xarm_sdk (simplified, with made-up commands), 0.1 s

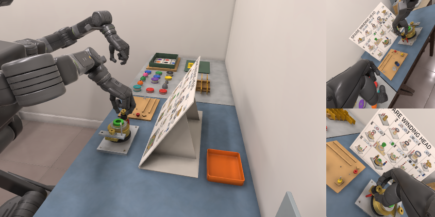R 484 39 94, -1 0 -100, 100 -6 0, 21, tips 15 29 124, 24 65 126, 7 65 125, -10 40 66, -22 39 59. L 425 343 173, 1 0 -100, -81 58 0, 18, tips 16 -23 107, 17 -70 108, 6 -44 74, -10 -40 66, -22 -39 59. Base. Camera 619 -703 533, 2 87 -50, 100 -1 3
right.set_servo_cartesian([484.3, 39.2, 93.5, -179.7, 0.3, 86.7])
right.set_gripper_position(188)
right.move_thumb(14.9, 28.8, 124.5)
right.move_index(24.0, 65.0, 125.7)
right.move_middle(6.5, 65.0, 125.2)
right.move_ring(-9.8, 40.5, 66.1)
right.move_little(-21.6, 38.9, 59.1)
left.set_servo_cartesian([425.3, 343.0, 172.8, -179.9, 0.3, -125.7])
left.set_gripper_position(162)
left.move_thumb(16.4, -23.4, 106.8)
left.move_index(16.8, -69.7, 108.3)
left.move_middle(6.2, -43.6, 74.2)
left.move_ring(-9.9, -40.3, 65.7)
left.move_little(-21.7, -39.1, 59.5)
base.move(0.0, 0.0, 0.0)

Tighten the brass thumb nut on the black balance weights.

right.set_servo_cartesian([484.4, 38.5, 93.1, -179.8, -0.1, 114.1])
right.set_gripper_position(190)
right.move_thumb(14.7, 28.7, 124.7)
right.move_index(24.0, 65.7, 125.7)
right.move_middle(6.5, 64.2, 125.2)
right.move_ring(-9.8, 40.5, 65.7)
right.move_little(-21.4, 38.9, 59.2)
left.set_servo_cartesian([425.3, 343.0, 172.9, -179.9, 0.3, -125.7])
left.set_gripper_position(165)
left.move_thumb(16.4, -23.5, 106.8)
left.move_index(16.5, -69.6, 108.2)
left.move_middle(6.2, -43.7, 74.3)
left.move_ring(-10.0, -40.3, 65.6)
left.move_little(-21.5, -39.0, 59.4)
base.move(0.0, 0.1, 0.0)
